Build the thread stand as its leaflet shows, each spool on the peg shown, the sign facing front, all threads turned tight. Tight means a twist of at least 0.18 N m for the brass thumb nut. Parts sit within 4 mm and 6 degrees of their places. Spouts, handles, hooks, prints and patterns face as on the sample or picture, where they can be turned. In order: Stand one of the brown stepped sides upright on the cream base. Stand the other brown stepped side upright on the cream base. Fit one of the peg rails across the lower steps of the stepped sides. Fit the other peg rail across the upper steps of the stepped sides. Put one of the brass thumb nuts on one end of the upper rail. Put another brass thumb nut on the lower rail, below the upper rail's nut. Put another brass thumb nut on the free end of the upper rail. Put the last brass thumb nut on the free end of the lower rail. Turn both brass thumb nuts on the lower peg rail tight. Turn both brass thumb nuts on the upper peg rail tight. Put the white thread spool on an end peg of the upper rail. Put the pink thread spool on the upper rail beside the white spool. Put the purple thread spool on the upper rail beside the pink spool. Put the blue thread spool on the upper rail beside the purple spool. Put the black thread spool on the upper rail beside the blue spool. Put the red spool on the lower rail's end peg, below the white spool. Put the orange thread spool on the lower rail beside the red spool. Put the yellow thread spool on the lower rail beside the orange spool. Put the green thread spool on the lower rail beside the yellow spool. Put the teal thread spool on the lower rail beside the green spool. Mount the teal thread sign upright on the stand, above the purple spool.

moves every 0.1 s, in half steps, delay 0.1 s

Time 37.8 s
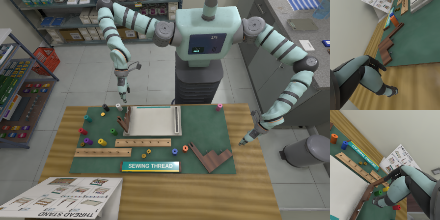C561 R442659360497600499486499401034t512507604i512571605m505537562e420598451 L596711314500600500574500567034t513492605i513429606m505463562e655637380

R509502519502502496500e501504513 L396498481499508501500e428506453
L396496481499508501500
L397496482500506500500
L399496481500506500500
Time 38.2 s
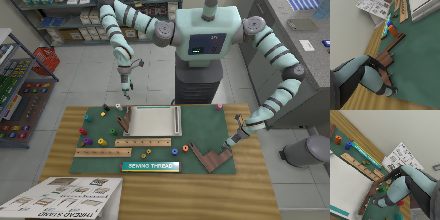C561 R444660365500600500483500401034t512507604i512571605m505537562e421598455 L572711309500600501578500563034t513492605i513429606m505463562e639639370

L397498482499508501500
L399498484497508500500
L407496484497506500500
L418496484499504501500
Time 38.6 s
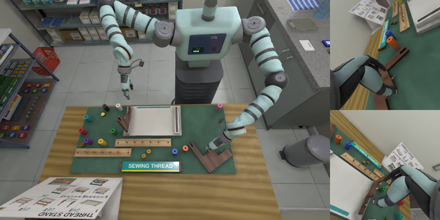C561 R444660365500600500483500401034t512507604i512571605m505537562e421598455 L549712304501600501581499558034t513492605i513429606m505463562e618643364

L435498487499504501500
L455498493
L479496498
hold
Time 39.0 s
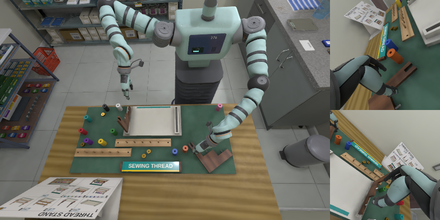C561 R443660365500600500483500401034t512507604i512571605m505537562e421598455 L534712301500600501583499556034t513492605i513429606m505463562e602647364

hold
L504498502500502500500
hold
hold
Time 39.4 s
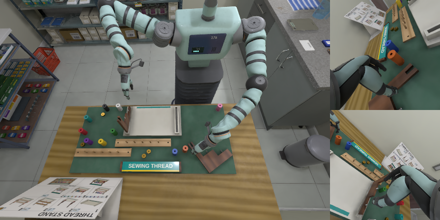C561 R444660365500600500483500401034t512507604i512571605m505537562e421598455 L533711301500600500583500555034t513492605i513429606m505463562e600647364

hold
hold
L504496504
L506496506
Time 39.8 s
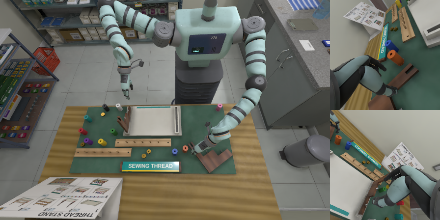C561 R444660365500600500483500401034t512507604i512571605m505537562e421598455 L533712301500600500583500555034t513492605i513429606m505463562e600647364

hold
hold
L503498503
L503508503
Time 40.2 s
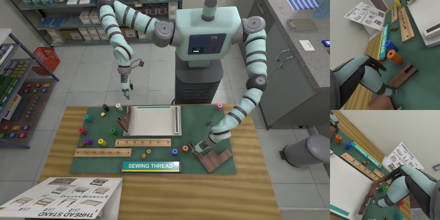C561 R444660365500600500483500401034t512507604i512571605m505537562e421598455 L534712301500600500583500555034t513492605i513429606m505463562e601647364

L504520502
L504524502
L503524503
L506526503
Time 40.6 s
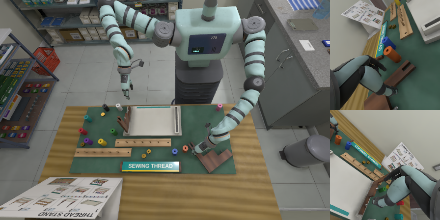C561 R444660365500600500483500401034t512507604i512571605m505537562e421598455 L534716301500600500584499555034t513492605i513429606m505463562e600650365

L507524504497498500500
L515514510e514500500
L524504516e531492495
L525498518e537494495
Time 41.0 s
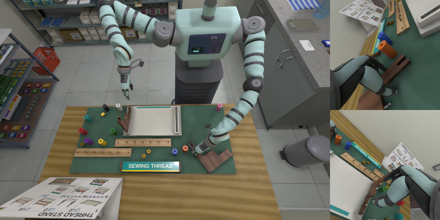C561 R444660365500600500483500401034t512507604i512571605m505537562e421598455 L536721302500600499583500556034t513492605i513429606m505463562e600652366

L525498518e535496497
L522498515i499501500e527494499
L515496513501502501500e518494499
L504494516501504501500i499502500e510498499
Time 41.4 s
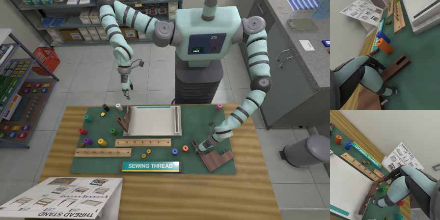C561 R444660365500600500483500401034t512507604i512571605m505537562e421597455 L541722305500600499583500555034t513492605i513428606m505463562e608650365

L493494518500506500500i500502499
L485492522500510500500
L482490528500512500500
L482490528500512500500i500499500
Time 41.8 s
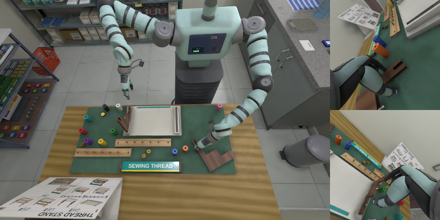C561 R444660365500600500483500401034t512507604i512571605m505537562e421597455 L538721309500600500586500550033t513492605i512430605m505463562e610650365

L484490527500510500500
L485492522500508500500
L491494517500506500500
L496494510500504500500
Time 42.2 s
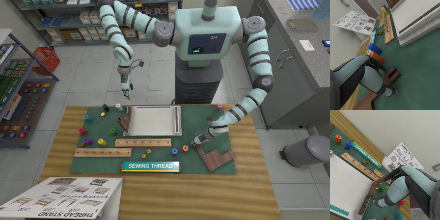C561 R444660365500600500483500401034t512507604i512571605m505537562e421597455 L535720314500600499590500544034t513492605i512429605m505463562e610649365

hold
hold
hold
L498502504t500496500i500507501
L494506506501498501500t500491500i500512501
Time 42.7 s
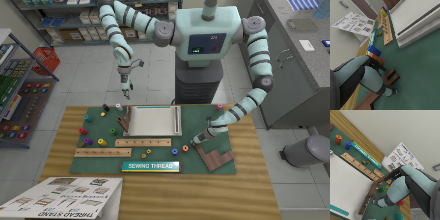C561 R444660365500600500483500401034t512507604i512571605m505537562e421597455 L534719315500600499590500543034t513492605i512429605m505463562e610649365

L496508504t500490499i500513500
L497506503500498500500t500490500i501512500
L500502503t500490500i500507500
L501500501t500501500i500503500
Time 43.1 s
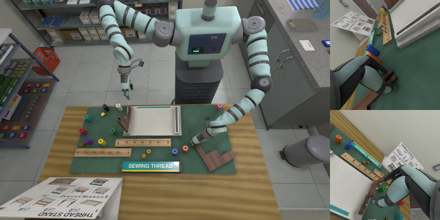C561 R444660365500600500483500401034t512507604i512571605m505537562e421597455 L533722315500600500590500544018t513483605i513441606m505463562e608650365

Lt500496499i501507498m500500499
Lt501490497i502512496m500500497
R501498501 Lt501486496i502514495
Lt501484496i502514496m500500497
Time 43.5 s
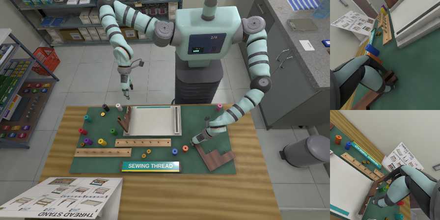C561 R444660365500600500483500401034t512507604i512571605m505537562e421597455 L533722315500600500590500544015t513482604i513445605m505463561e608650365

Li502515495m500500497
Li502515496
L503496503m500500497
L503486503
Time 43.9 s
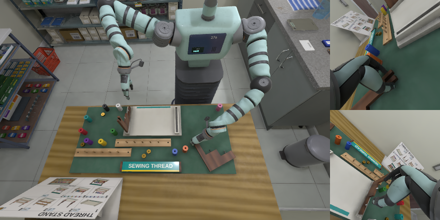C561 R444660365500600500483500401034t512507604i512571605m505537562e421597455 L533722315500600500590500545015t513481604i513445605m505463557e608650365

L501472501
L501454501m500500498
L501440501
L503428500
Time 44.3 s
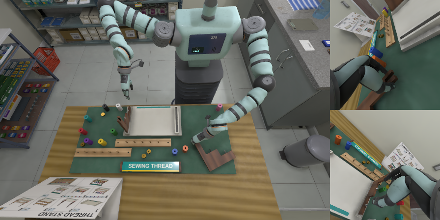C561 R444660365500600500483500401034t512507604i512571605m505537562e421597455 L533715315500600500590500545015t513481604i513445605m505463555e610647364

L503422500m500499498e513448490
L503420500e512446492
L503422500e509452495
L503428500
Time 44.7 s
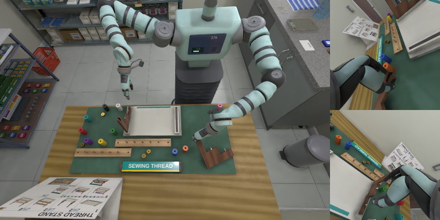C561 R444660365500600500483500401034t512507604i512571605m505537562e421598455 L533699314500600500590500545015t512481604i514445605m505462553e613636362

L503434500
L504444499
L504452499t503485496
L507462493
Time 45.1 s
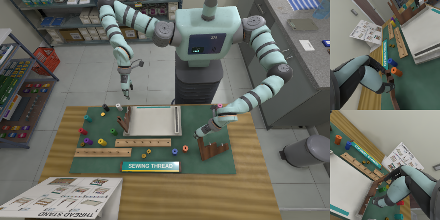C561 R444660365500600500483500401034t512507604i512571605m505537562e421597455 L533686314500600500590500545015t512481604i514445606m505462553e615628362

L513470482
L519478468
L524486458
L525492460
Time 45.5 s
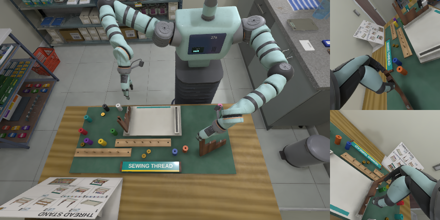C561 R444660365500600500483500401034t512507604i512571605m505537562e421597455 L536680308500600500590500544015t513481604i514445606m505462553e615626362

L522496468
L513498482
hold
hold
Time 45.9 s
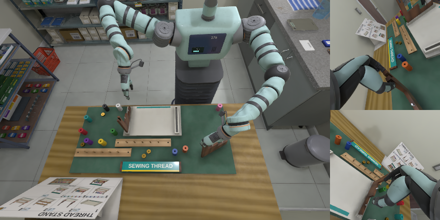C561 R444660365500600500483500401034t512507604i512571605m505537562e421597455 L540680302500600500590500544015t514481604i513445606m505462553e613628362

hold
Lt502482495i502519493
L501496501t503471490i505528487m500500501
Lt504467487i506532484
Lt504466486i507532484
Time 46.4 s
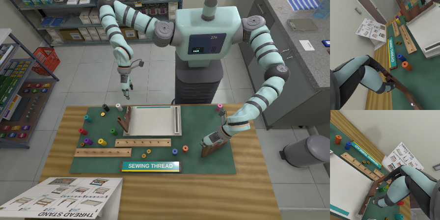C561 R444660365500600500483500401034t512507604i512571605m505537562e421597455 L539680302500600500590500545015t514481604i512445605m505462553e612628362

L503494503t503466486m500500499
L501492504500498500500t502466486i507533483
L500490508500496500500
L497486511500492500500
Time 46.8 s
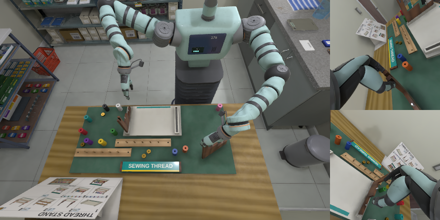C561 R444660365500600500483500401034t512507604i512571605m505537562e421597455 L539680302500600500589500545014t515480604i513445605m505462553e612628362

L494480517501488501500
L488476525503482500500
L482474534506476500500e499452501
L479474542506468500500
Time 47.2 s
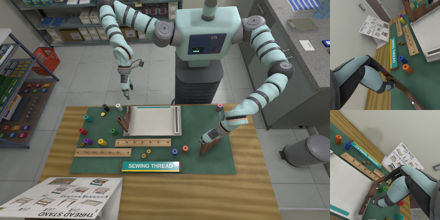C561 R444660365500600500483500401034t512507604i512571605m505537562e421597455 L537676305500600501585500553014t515481604i513446605m505462552e614623362

L473476547507464499500
L468476553508460500500
L465476556508456500500
L461476554508454500500t501466485
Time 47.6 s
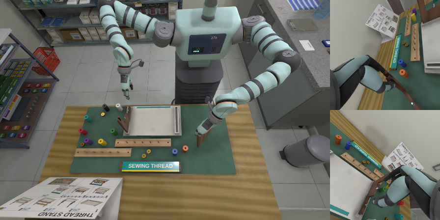C561 R444660365500600500483500401034t512507604i512571605m505537562e421598455 L531672315499600506567497574014t515481604i513446605m505462552e611610363

L459478550508452500500
L455480546508454500500
L452482540508456500500
L453484531507460502500
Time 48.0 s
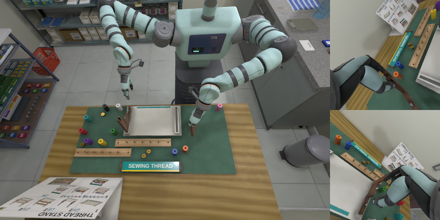C561 R443660365500600500483500401034t512507604i512571605m505537562e421598455 L521668326495599511538492592014t514480604i513446605m505462552e599598366

L454488524507464502500
L460494519506470500500
L469498513504476502500
L479500509503482500500
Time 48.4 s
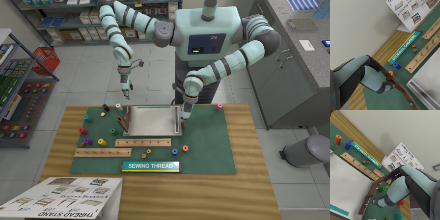C561 R443660365500600500483500401034t512507604i512571605m505537562e421598455 L511666331492599514511487599014t513480604i513446605m505462552e585594371

L486502508503488500500
L491502505501494501500
hold
L500498503500498500500
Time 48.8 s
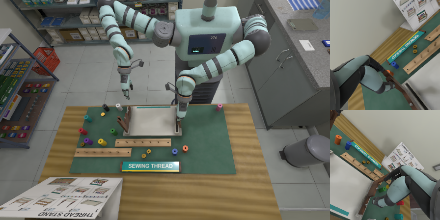C561 R444660365500600500483500401034t512507604i512571605m505537562e421598455 L506667333490598515501485599014t513480604i513446605m505462552e579595372

hold
L503496503
hold
hold
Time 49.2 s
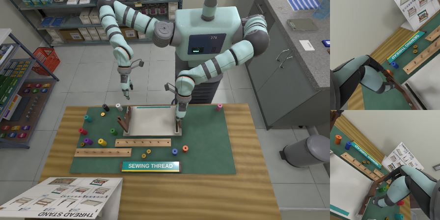C561 R444660365500600500483500401034t512507604i512571605m505537562e421598455 L506668333490598515500485599014t513480604i513446605m505462552e578596372

L503496503500500503500
L504498502
L504498502500500506500
L504498502498502510500
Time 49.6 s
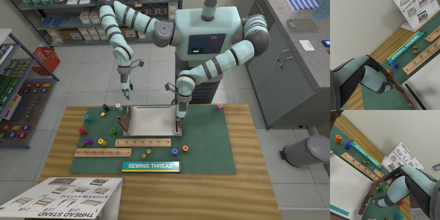C561 R443660365500600500483500401034t512507604i512571605m505537562e421598455 L506668333489598514500485599014t513480604i513446605m505462552e579595372

L507500502498502513500
L507500502498500513500
L507500502498500513500
L506502503498500513500
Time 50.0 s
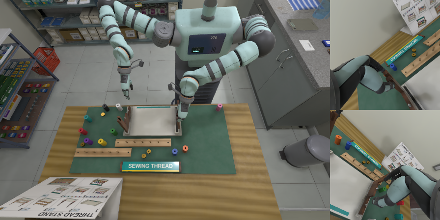C561 R444660365500600500483500401034t512507604i512571605m505537562e421598455 L506668332480597513502487599014t513480604i513446605m505462552e583595371

L504500502500500511500
L504498502498502510500
L506498503498502507500
L504498502500500506500
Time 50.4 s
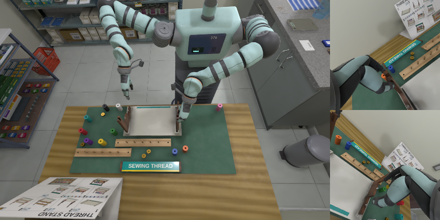C561 R444660365500600500483500401034t512507604i512571605m505537562e421598455 L507669332472595512504489599014t512480604i513446605m505462552e586595370

hold
hold
hold
hold
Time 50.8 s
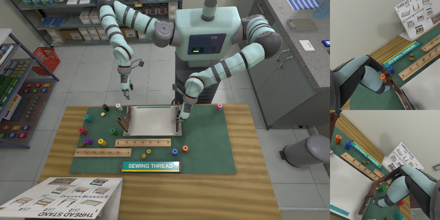C561 R444660365500600500483500401034t512507604i512571605m505537562e421598455 L507669332470595512505489599014t511480604i513446605m505462552e587595369

L503496503500498500500
L501498501501496499500
L500498503503494500500
L500498503503494500500
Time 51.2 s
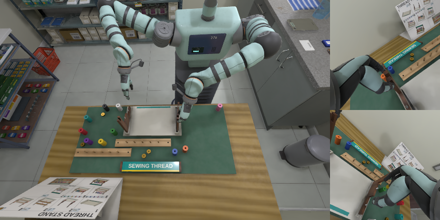C561 R444660365500600500483500401034t512507604i512571605m505537562e421598455 L507669332470595512503489599014t511480604i513446605m505462552e587595369

L500498503500494500500
L499500501500494500500
L500500503
L501502504
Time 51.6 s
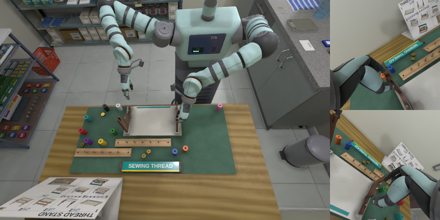C561 R444660365500600500483500401034t512507604i512571605m505537562e421598455 L506670332469595511498488599014t511480604i513446605m505462552e585596370

L503504503500498500500
L503504500e491500503
L503502497499500501500
L504500496496500501500
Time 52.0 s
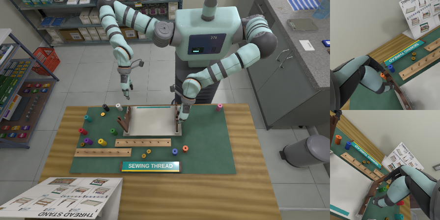C561 R444660365500600500483500401034t512507604i512571605m505537562e421598455 L506672332469595511497488599014t511480604i513446605m505462552e584596370

L506502497493500501500
L506502500491500503500
L506500503491500503500
L506502506493500501500
